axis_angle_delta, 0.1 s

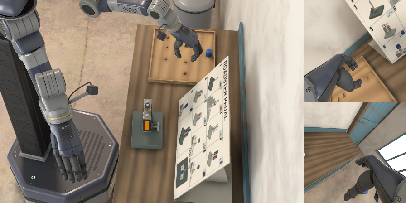R 341 -500 312, 0 0 -100, 58 -82 0, 96, tips 15 -12 123, 21 106 124, 4 106 125, -13 107 122, -28 104 102. L 528 146 109, 0 -2 -100, -100 -7 0, 36, tips 15 -22 124, 24 -73 125, 6 -73 125, -10 -40 66, -21 -39 60. Base. Camera 716 -1166 1524, -14 60 -79, 97 25 1

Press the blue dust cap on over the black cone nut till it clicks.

right position: 0.0 0.0 0.0
left position: 2.5 4.4 -1.3; rotation: 0.19 0.07 0.98 2.5; gripper: 4.0; thumb: 0.0 0.2 0.0; index: 0.0 -0.2 0.0; middle: 0.0 -0.2 0.0; ring: 0.0 0.0 0.0; little: 0.0 0.0 0.0
base: 0.0 0.0 0.0
